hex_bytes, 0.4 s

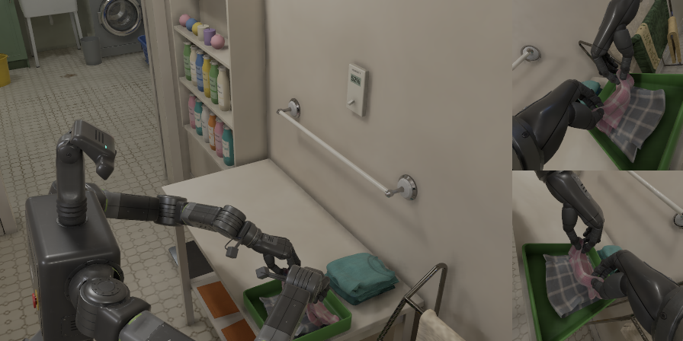R 100 991 1029, -3 98 17, 35 -15 92, 0, tips 18 46 121, 22 61 126, 4 59 126, -13 52 122, -28 54 110. L 58 992 1119, 27 96 -4, -95 27 15, 0, tips 17 -45 121, 22 -59 126, 3 -58 126, -13 -52 122, -28 -53 110. Base. Camera 1841, -1 50 86, 100 2 0

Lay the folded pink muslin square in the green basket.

8F568D9C88C0805813FFF8008008008008008008008008008008008008008008008FE9C59736307FE802FFF800800800800800800800800800800800800800800800800800800
